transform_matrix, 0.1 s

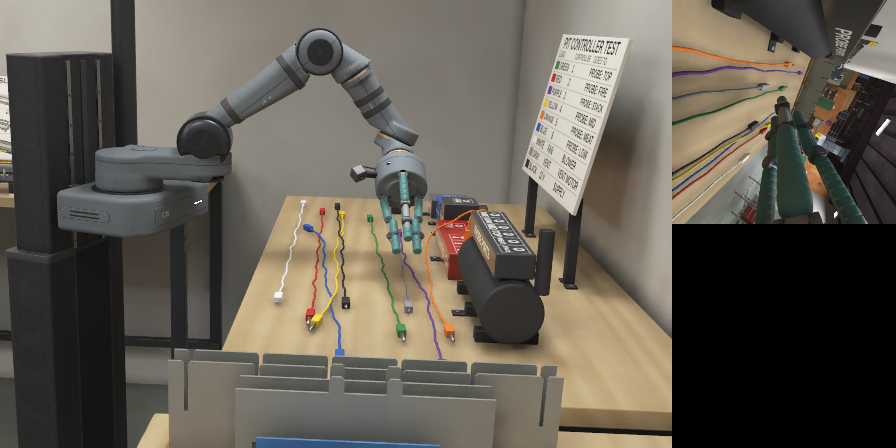R 660 -30 963, 32 -79 -52, 89 6 46, 28. Base. Camera 1033 -1457 1347, -33 92 -23, 94 34 3
matrix: 0.329 0.887 0.324 0.660 0.606 0.065 -0.793 -0.030 -0.724 0.458 -0.516 0.963; gripper: 0.028
base: 0.000 0.000 0.000

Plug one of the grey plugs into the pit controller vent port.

matrix: 0.300 0.893 0.335 0.665 0.592 0.101 -0.799 -0.042 -0.748 0.438 -0.499 0.934
